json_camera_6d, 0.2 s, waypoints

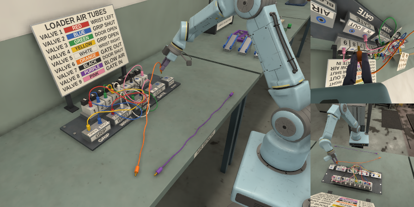R 35 -170 1083, -54 74 40, 16 55 -82, 11. Base. Camera 1472, -3 -82 -57
{"arm": {"position": [0.035, -0.170, 1.083], "rotation": [0.827, 0.377, 0.416, 0.160, 0.552, -0.818], "gripper": 0.011}, "base": [0.000, 0.000, 0.000]}

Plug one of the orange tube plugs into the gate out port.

{"arm": {"position": [0.022, -0.149, 1.110], "rotation": [0.798, 0.431, 0.422, 0.131, 0.559, -0.819], "gripper": 0.000}, "base": [0.000, 0.000, 0.000]}
